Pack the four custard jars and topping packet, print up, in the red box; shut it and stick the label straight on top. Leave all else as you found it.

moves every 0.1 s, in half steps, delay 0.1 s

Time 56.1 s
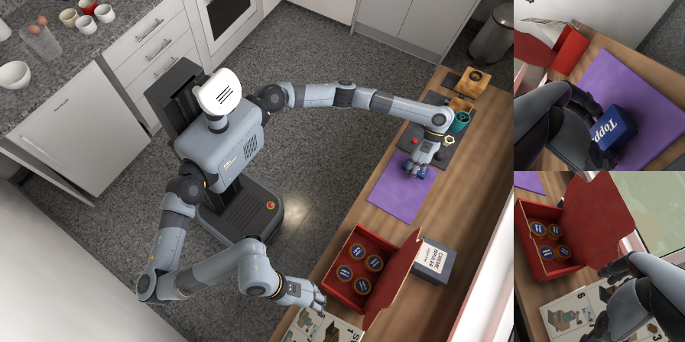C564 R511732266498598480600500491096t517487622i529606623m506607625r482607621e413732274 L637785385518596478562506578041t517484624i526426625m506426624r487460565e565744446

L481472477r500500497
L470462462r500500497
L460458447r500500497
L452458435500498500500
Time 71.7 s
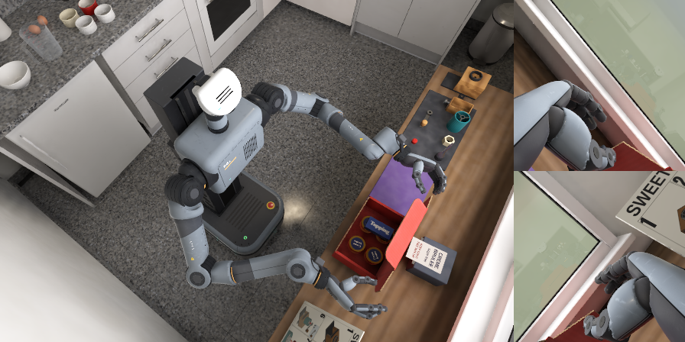C564 R567743270598506517517506402051t517522623i528594627m506586625r483596621e435775290 L627746349503506400400493497038t516480623i526426624m506426624r485425621e545776459

Rm500490500r501487500
Ri499494499m500495500r501488500
Ri499490500m500498500r501488500
Ri499489500r500495500
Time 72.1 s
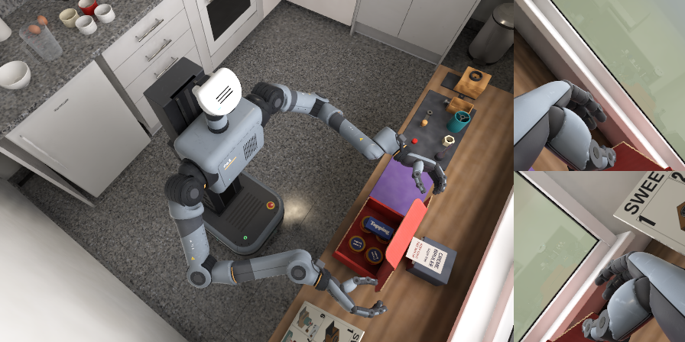C564 R567743269598506517517506402045t517520624i527587625m506575625r484581621e435775291 L627746349503506400400493497038t516480623i526426624m506426624r485425621e545776459

Ri499489500r500495500
R501500502t501510498i500496499m500496499
Rt499500500i500498500m500499500r500498500
Rt500498500i500498500
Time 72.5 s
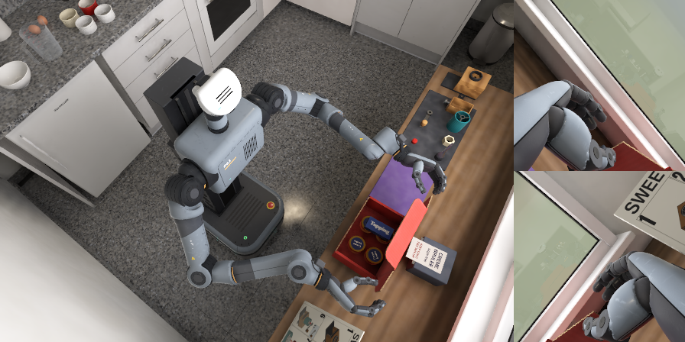C564 R567743270598506517517506402034t517524623i526576624m506573624r485575621e435776291 L627746349503506400400493497038t516480623i526426624m506426624r485425621e545776459

hold
Rt500498500m500501500
R502506500502494500500t500503500i500495500m500497500r500496500 L496500493500502500500t500496500i500504500m500504500r500504500
R510516502502484500500t500505500i500497500m500498500 L490500481500506500500t501494500i500502500m500501500
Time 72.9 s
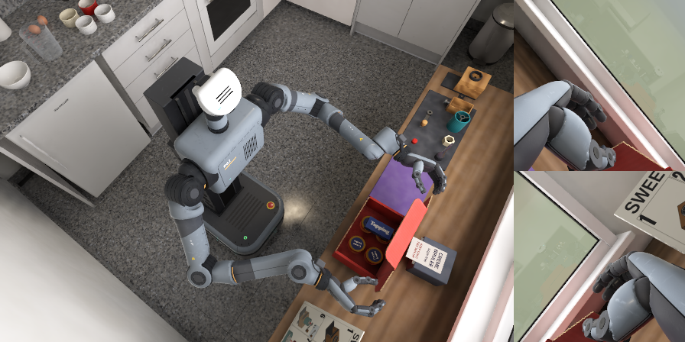C564 R567743270598506517517506402037t517520623i526574625m506573624r485574621e435776291 L627746349503506400400493497038t516480623i526426624m506426624r485425621e545776459

R517522504502478499500t500501500r500498500 L485500469500510500500t500499500m500501500r500502500
R522524510502474499500t500503500i500495500m500495500r500495500 L482502463500512500500t500496500i500504500m500504500r501506500
R521518513500476500500t500503500 L482502465498514501500
R517508516500482500500i500495500m500495500r500495500 L484502473498514501500i500504500m500504500r501506500
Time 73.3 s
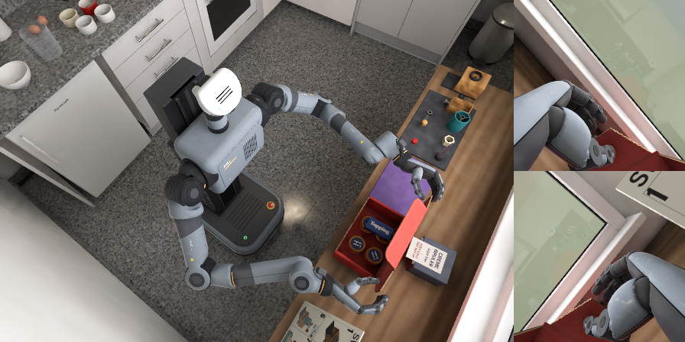C564 R571748272594505534534508406028t517524623i525569625m506569625r485569621e434773289 L623746342495505400400493505029t517476623i526431624m506430624r486432621e547774457

R509502515500488500500t500504500i499495500m500495500r500495500 L487500485500510500500t500496500i500504500m500504500r501506500
R503500511500494500500t500504500i500495500m500495500r500495500 L489500493i500504500m500504500r501506500
R498500508i499494500m500495500r500495500 L492500498500502500500t500497500i500504500m500504500r501506500
R498500508t500504500i499494500m500495500r500495500 L494500501t500496500i500504500m500504500r500501499
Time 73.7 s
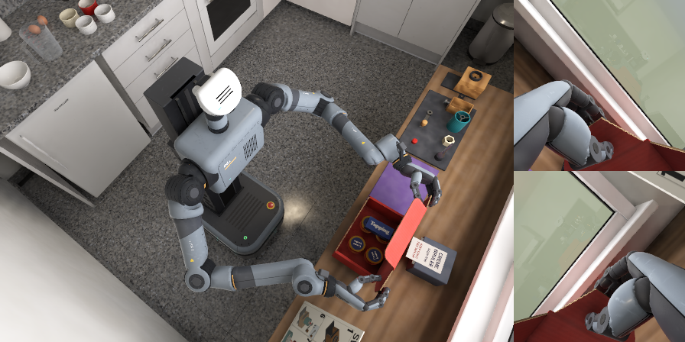C564 R573749275591504541541507409017t517528623i525562625m506562625r486563621e435771287 L620746339489504401401493511020t517471623i525436624m506435624r486439622e549772457

R499500506500498500500t500504500i499494500m500495500r500495500 L494500501500502500500t500496500i500504500m500504500
R499498504t500504500i499494500m500495500r500495500 L494500501t500496500i500504500m500504500
R497498503t500504500i499494500m500495500r500500499 Lt500496500i500504500m500504500
Rt500502500m500495500r500501499 Lt500496500i500504500m500505500
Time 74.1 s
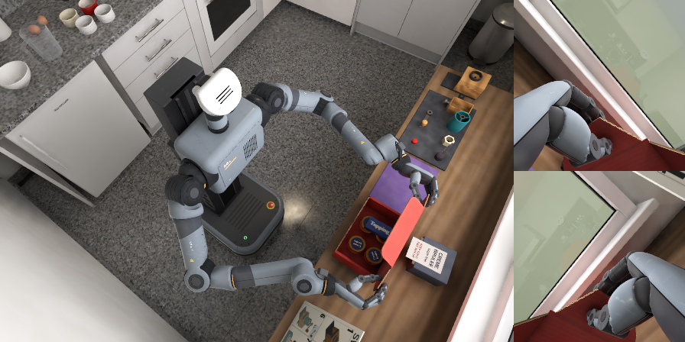C564 R573749276591504542542507409008t517532624i524556625m506557625r486558622e434771287 L619746339488504401401493512011t517467623i525440624m506440624r486438621e549771458

Rt500504499i500496498m500499499r500498499 Lt500496500i500505500m500505500
R500500500t501512496i499493496m500498498r500499500 Lt500501500i500505500m500505500
Rt502521492i499490495m500496497r500498499 Lt500501500i500505500m500499500
R500500502500504500500t503522492i499490496m500494497r500497499e500500500 L494500499502498500500t501493498i500502499m500502499
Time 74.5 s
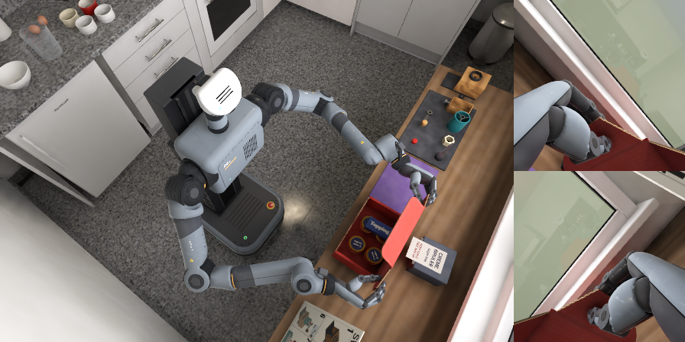C564 R573749277591504542542507410001t517535623i524551624m506554624r486559621e434771287 L619746339488504401401493512004t517466624i524446625m506444625r486438621e549771458

R496500507501512502500e504512509 L488498497503490503500t502483495i500506497m500504498r500501500
R494500515503518505500i499489495m500493497 L484498498503482503500t502477491i499510495m500507497r500502499
R493500521502524507500i499488495r500496499 L480496499503476503500i499511495m500508496r500504499
R496498526502526509500 L474496498505472503500i499512494m500509495e467546457
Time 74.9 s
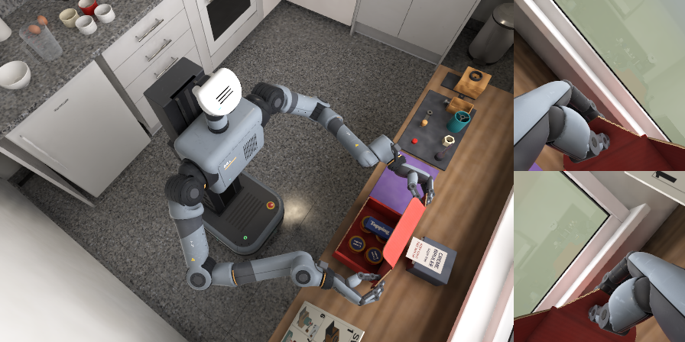C564 R572749278594506533532509406000t517538623i524551624m506554624r486559621e435773289 L617746339497507400400491502000t516460622i524447624m506443625r486438621e545777455

R497498528503528511500 L472494495509472504500t503482493e474536456
R498498533503528511500 L471494493511472507500i499512495m500510496r500505498e479528452
R502498533503528511500 L470494488511472507500e485520451
R504498534505526514500 L468494486511474507500e494512451
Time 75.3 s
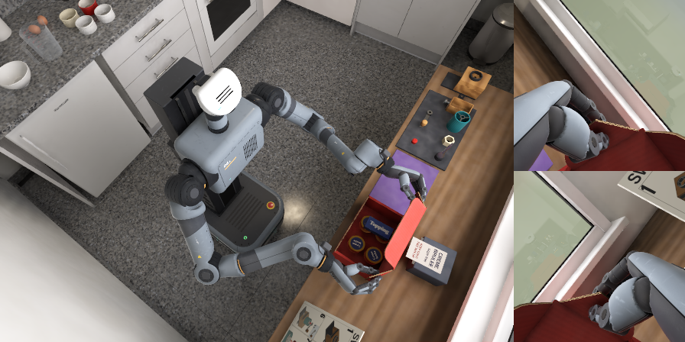C564 R570749281598513514513512402000t517538623i524551624m506554624r486558621e440777294 L614746339516514402402488483000t516460622i524447624m506444624r486439621e539785446

R506498534504524516500 L471494485511476507500e499506452
R506500534503520513500 L471494485511478507500r500501500e503502455
R504502532503518511500 L471496485509482504500e503498462
R504502532503514511500 L472498487509486504500
